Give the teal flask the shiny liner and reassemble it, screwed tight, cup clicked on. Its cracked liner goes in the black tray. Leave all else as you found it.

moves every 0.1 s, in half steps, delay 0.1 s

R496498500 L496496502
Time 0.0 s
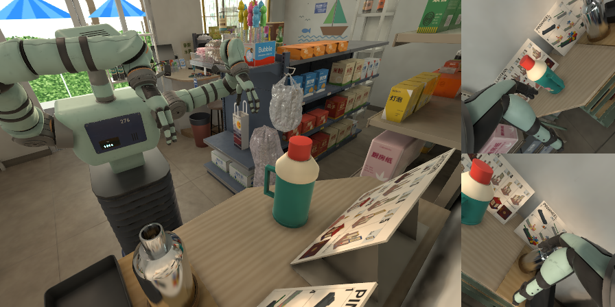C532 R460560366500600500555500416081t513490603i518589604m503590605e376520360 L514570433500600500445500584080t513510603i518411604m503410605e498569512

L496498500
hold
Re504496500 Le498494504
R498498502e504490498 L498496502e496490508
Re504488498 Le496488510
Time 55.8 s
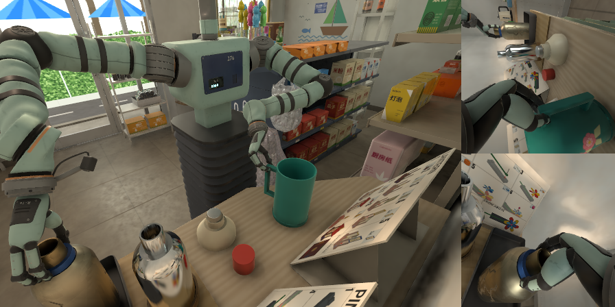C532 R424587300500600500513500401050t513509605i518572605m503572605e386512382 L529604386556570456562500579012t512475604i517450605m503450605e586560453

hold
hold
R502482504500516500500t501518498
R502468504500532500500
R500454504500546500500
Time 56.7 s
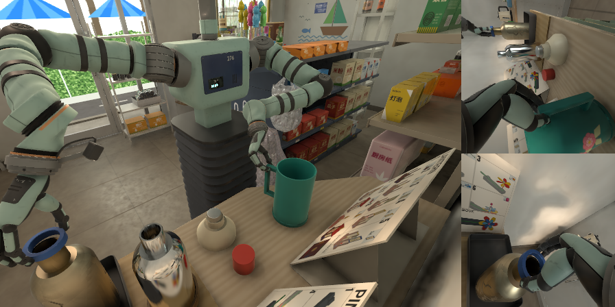C532 R426576301500600500468500405050t513508604i518571605m503571605e388511380 L529604386556570456562500579012t512475604i517451605m503450605e586560453

R601490521502562502500
R609496521502562502500
R609496521500560502500t500519498m501493499
R603498523500550500500
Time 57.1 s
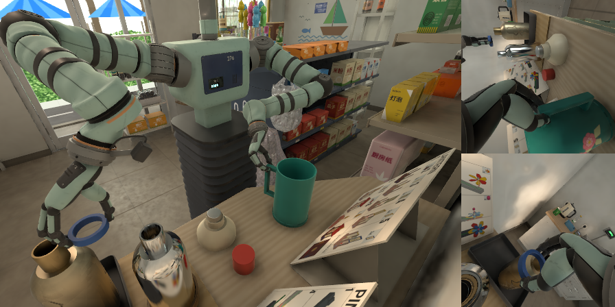C532 R445573304500600500428500431050t513508604i518571605m503571605e407506366 L529604386556570456562500579012t512475604i517451605m503450605e586560453

R589500520500536500500
R557508515500520500500
R526516509
R506510504
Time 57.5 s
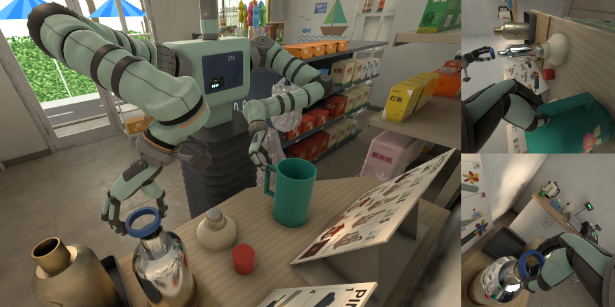C532 R464574308500600500411500454050t512508605i518570605m503571605e426505358 L529604386556571456562500579012t512475604i517451605m503450605e586560453

hold
hold
hold
hold
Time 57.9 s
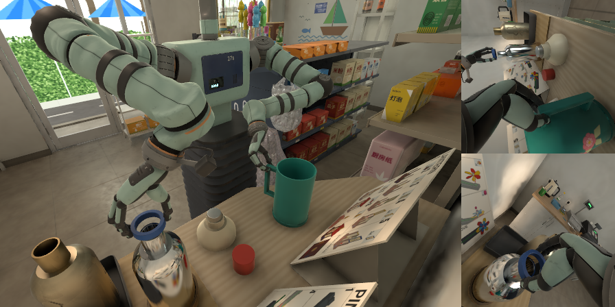C532 R465576308500600500411500454050t512508605i518570605m503571605e427506357 L529604386556570456562500579012t512475604i517451605m503450605e586560453

R504500502
R504504500
R502504500
R502506502500500500500
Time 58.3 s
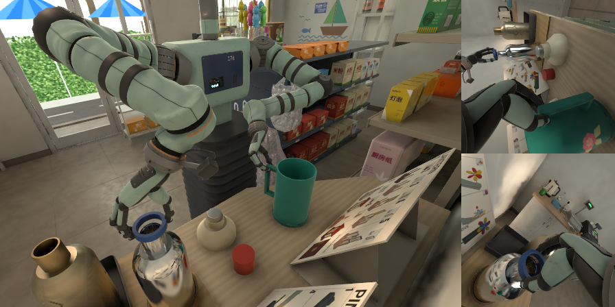C532 R466577308500600500411500454050t512508605i518570605m503571605e428506357 L529604386556570456562500579012t512475604i517451605m503450605e586560453

R500506504
R500506504
R500506502
R500504502
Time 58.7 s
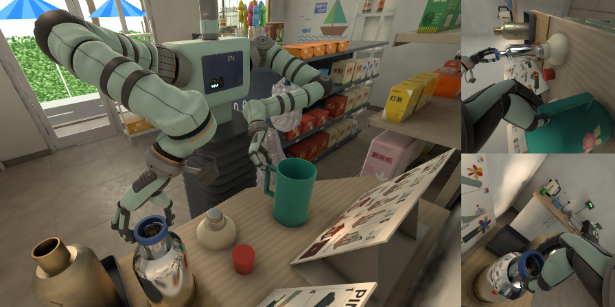C532 R466579308500600500411500454050t512509605i518571605m503571605e428507356 L529604386556570456562500579012t512475604i517451605m503450605e586560453

R502500504
R502498504
hold
hold
R500510504
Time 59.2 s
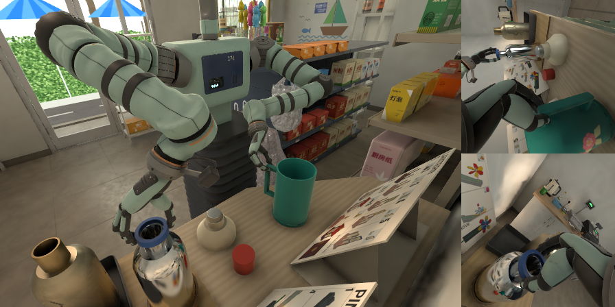C532 R466580308500600500411500454050t512509605i518571605m503571605e429508356 L529604386556570456562500579012t512475604i517451605m503450605e586560453

R500522504
R500528502
R500526502
R500518504
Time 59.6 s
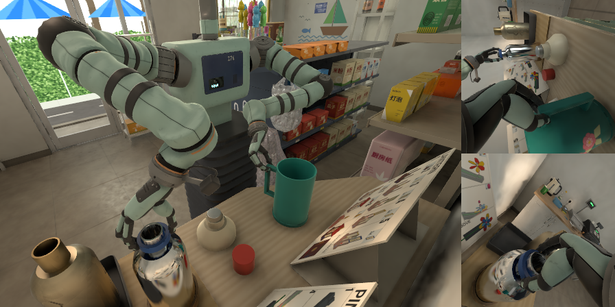C532 R466585308500600500411500454050t512509605i518570605m503571605e429510355 L529604386556570456562500579012t512475604i517451605m503450605e586560453

R500508504
hold
hold
hold
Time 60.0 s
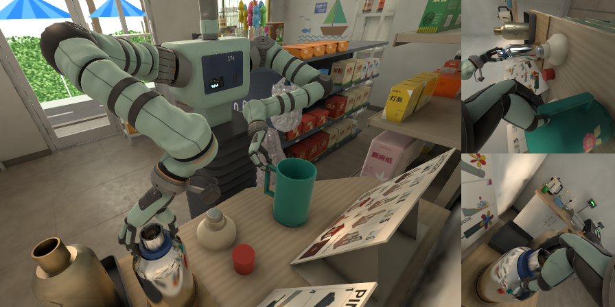C532 R466588308500600500411500454050t512509605i518570605m503571605e430512355 L529604386556570456562500579012t512475604i517451605m503450605e586560453

Rt501510500i500494500m500496500
R502492504t500499500i500499500m500499500
Ri500501500m500501500
Rt500499500i500502500m500502500
R498496504t500499500i500503500m500503500
R498492504t500498500i500503500m500503500
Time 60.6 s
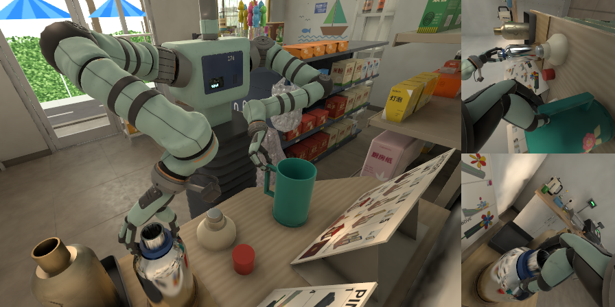C532 R466588308500600500411500454054t512506605i518572605m503573606e430512355 L529604386556570456562500579012t512475604i517451605m503450605e586560453

R498482504t500495500i500504500m500504500
R498474504t500496500i500503500m500502500
R500476504
R502482504
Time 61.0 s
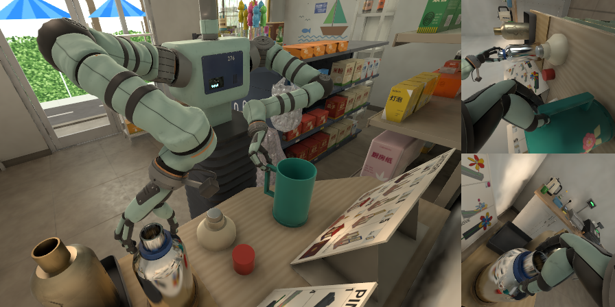C532 R465585308500600500411500454061t512503605i518576606m503577606e429510356 L529604386556570456562500579012t512475604i517451605m503450605e586560453

R502488504t501500500
hold
hold
R500498502t500502500i500498500m500497500
R500500502t500504500i500496500m500495500
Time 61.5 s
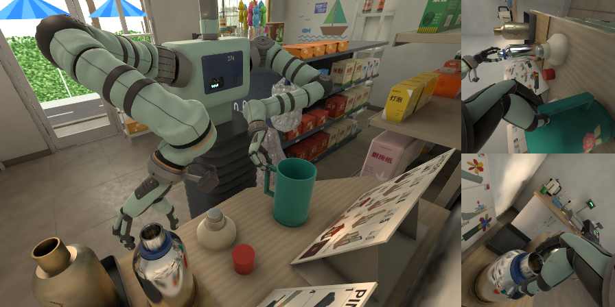C532 R465583308500600500411500454062t513502605i518577606m503577606e429509356 L529604386556570456562500579012t512475604i517451605m503450605e586560453

R500500502i500496500
Rt500504500i500496500m500495500
Rt500504500i500496500m500495500
Rt500504500i500496500m500495500
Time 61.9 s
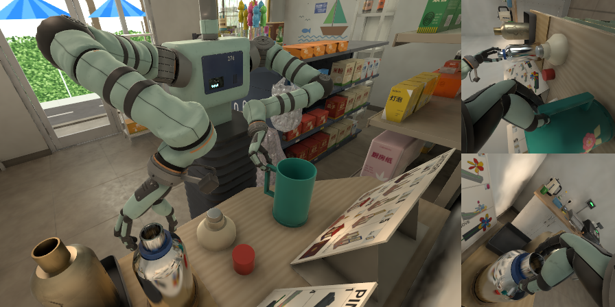C532 R465584308500600500411500454054t513506605i518573605m503572606e429509356 L529604386556570456562500579012t512475604i517451605m503450605e586560453

Rt500504500i500496500m500495500
Rt500504500i500495500m500495500
Rt500504500i500495500m500494500
Rt500504500i500495500m500494500
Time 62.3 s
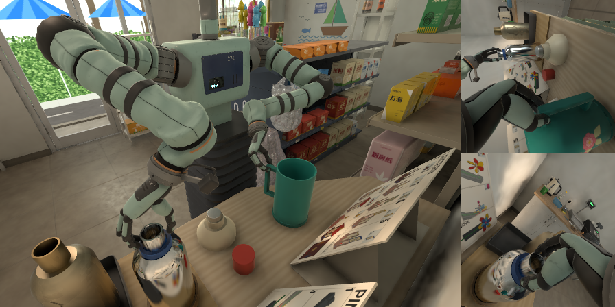C532 R465584308500600500411500454044t513510605i518568605m503565606e429509356 L529604386556570456562500579012t512475604i517451605m503450605e586560453

Rt500504500i500495500m500497500
Rt500504500i500495500m500500499
Rt500499500i500494500
Rt500506499i500496499m500496499
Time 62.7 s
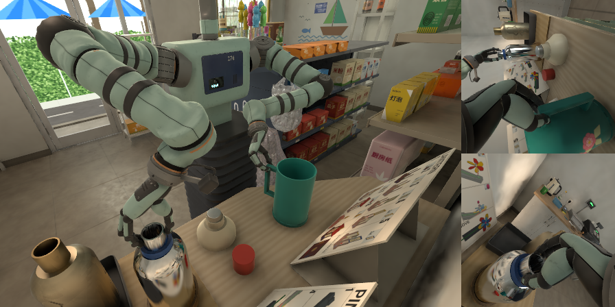C532 R465584308500600500411500454037t513513605i518562606m503563605e429509356 L529604386556570456562500579012t512475604i517451605m503450605e586560453

Rt501519496i499489497m500492498
Rt501522495i499489497m500492498
Rt502522495i499488497m501492498
Rt502523495i500487497
R500492504
R500482504500496500500 Lt505462479
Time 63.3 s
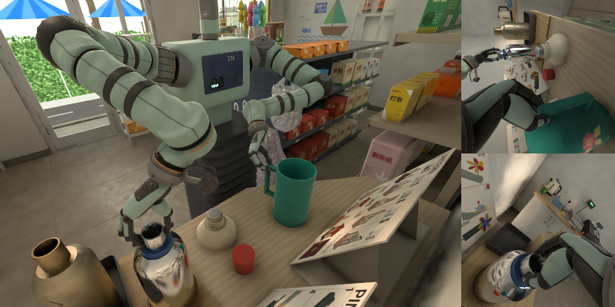C532 R465584308500600500411500454034t513515604i518561605m503561605e429509356 L529604386556570456562500579012t512475604i517451605m503450605e586560453

R500464502500492500500t502524494i499485496m500491497
R502438504500488500500t502525493i498484496m500490497
R502412504500484500500t502528491i498482494m500489496
R500394504500482500500t503531490i499480494m501488496
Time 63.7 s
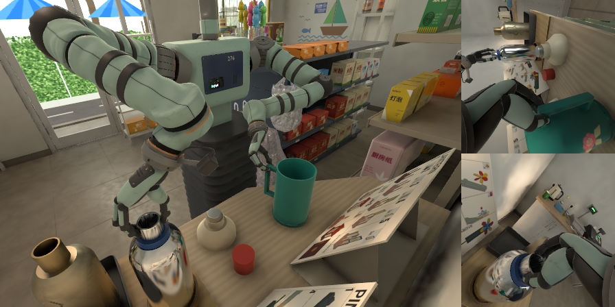C532 R465574308500600500415500448033t513515605i518561605m503561605e426506357 L529604386556571456562500579012t512475604i517451605m503450605e586560453

R500388504500482500500
R506390508500484502500
R515392513500484502500
R531396524500484500500
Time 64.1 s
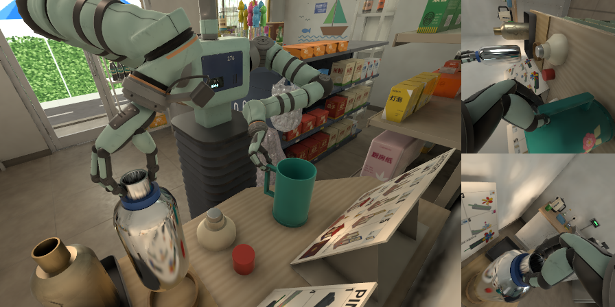C532 R466551309500600500423500437033t513515605i520560605m504561605e422496363 L529604386556570456562500579012t512475604i517451605m503450605e586560453

R546408538500484500500
R562428551500482502500
R575448562500482502500
R583468566500484500500
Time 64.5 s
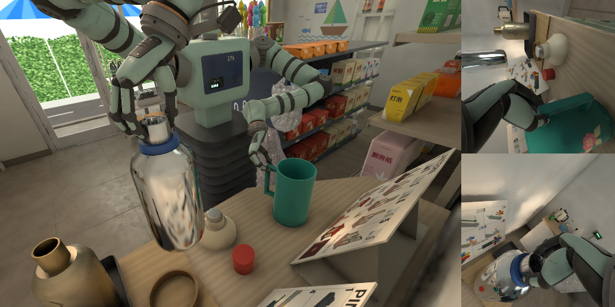C532 R477533317500600500432500427033t513515605i520560605m504561605e425488367 L529604386556570456562500579012t512475604i517451605m503450605e586560453

R585484568500484500500
R585492568500482500500
R585496568502482498500
R585496570502484498500
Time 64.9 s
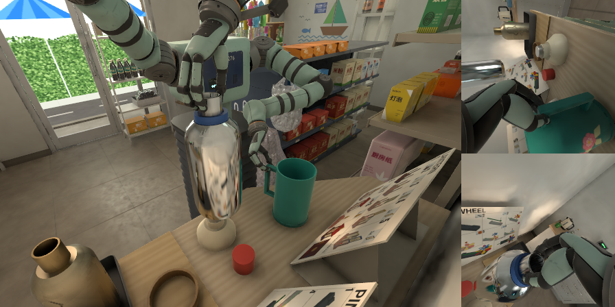C532 R496530332499600499442499418033t513515605i520560605m504561605e436482368 L529604386556570456562500579012t512475604i517451605m503450605e586560453

R587496570500484500500
R587496570500482500500
R587498570502482498500
R585498568502484498500
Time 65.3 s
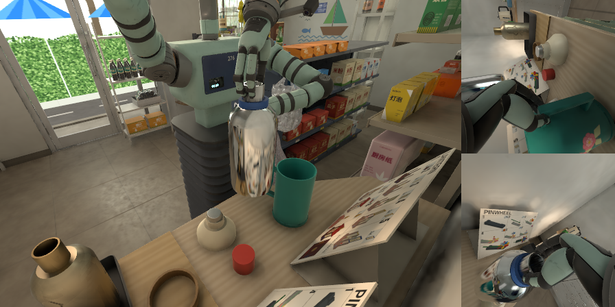C532 R515530347499600500453499412033t513515605i520560605m504561605e450479370 L529604386556570456562500579012t512475604i517451605m503450605e586560453

R583496566500484498500
R579496564500482498500e569506517
R573498560500482498500
R564498551500482498500
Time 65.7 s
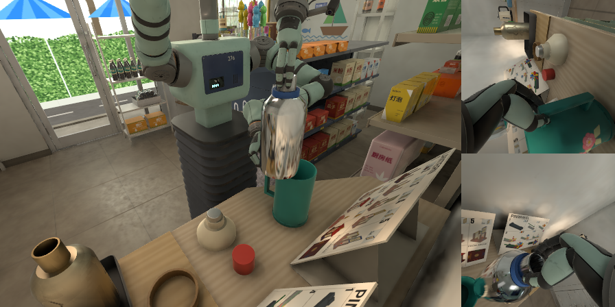C532 R533531361499600500465500406033t513515605i520560605m504561605e466479375 L529604386556571456562500579012t512475604i517451605m503450605e586560453

R554498545500484498500t504531490
R546502538500486498500
R538508532500490498500
R525514521500494498500
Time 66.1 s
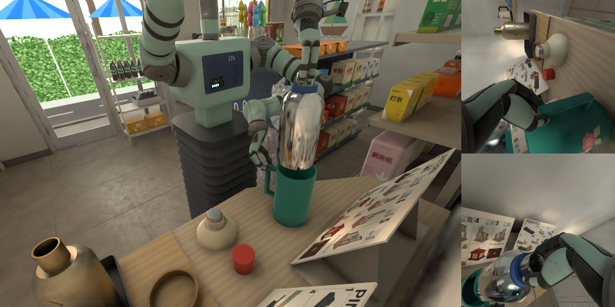C532 R545532370499600500476500403033t514515605i520560605m504561605e477480380 L529604386556570456562500579012t512475604i517451605m503450605e586560453

R509516510
R500510504
hold
hold
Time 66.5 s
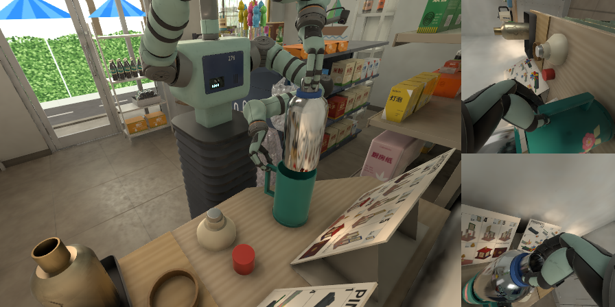C532 R548535372500600500478500402033t514515605i520560605m504560605e480482380 L529604386556571456562500579012t512475604i517451605m503450605e586560453

hold
hold
hold
R496496502
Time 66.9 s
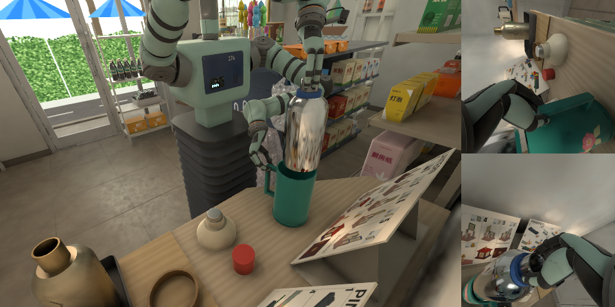C532 R548535372500600500478500402033t514515605i520560605m504560605e480482380 L529604386556571456562500579012t512475604i517451605m503450605e586560453

R494496500
R496496500
hold
hold
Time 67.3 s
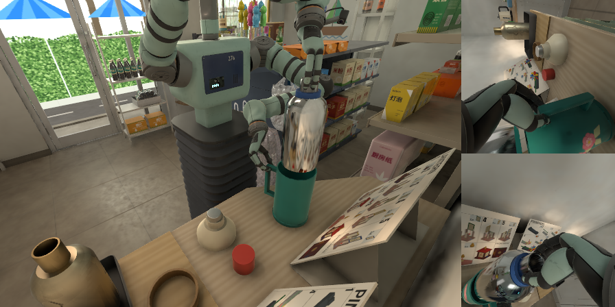C532 R547535372500600500478500402033t514515605i520560605m504560605e480482380 L529604386556570456562500579012t512475604i517451605m503450605e586560453

R498504502
R496512500
R496520500
R498526502
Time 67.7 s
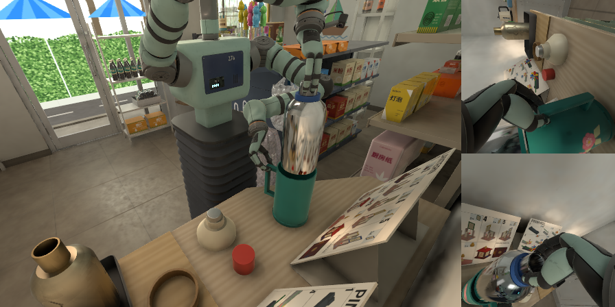C532 R547538372500600500478500402033t514515605i520560605m504560605e480483379 L529604386556570456562500579012t512475604i517451605m503450605e586560453

R498538502
R498550502e511534481
R498562502e515544477
R498574502
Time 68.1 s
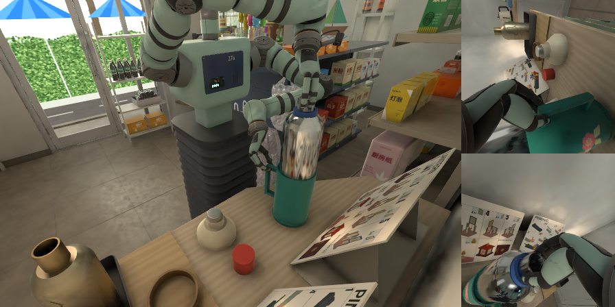C532 R547548372500600500478500403033t514515605i520560605m504560605e481488376 L529604386556570456562500579012t512475604i517451605m503450605e586560453

R498578504
R498578504
R498578502
R496576502
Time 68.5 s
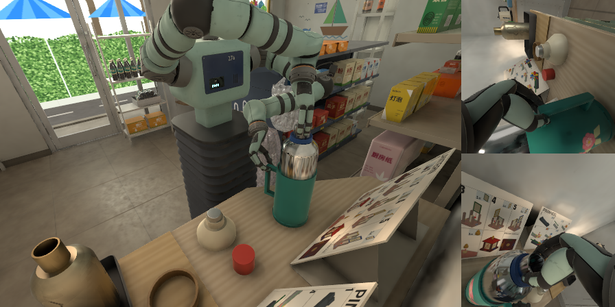C532 R547567372500600500478500403033t514515605i520560605m504560605e485498372 L529604386556571456562500579012t512475604i517451605m503450605e586560453

R498564502
R498552504
R498534502500500500500
R498516502
